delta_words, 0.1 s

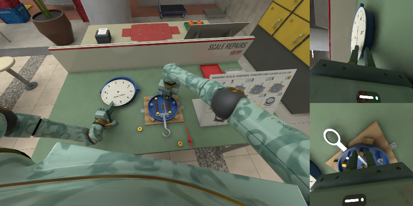R 80 588 410, 0 100 0, 94 0 -33, 24. L -257 589 344, 16 27 95, -3 96 -27, 17. Base. Head 9 58. Camera 633, 0 85 53, 100 0 0

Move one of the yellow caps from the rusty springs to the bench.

R up 1 tipaway 1 close 24 L left 3 up 10 near 13 tipnear 7 tipleft 1 B500500500 E500500
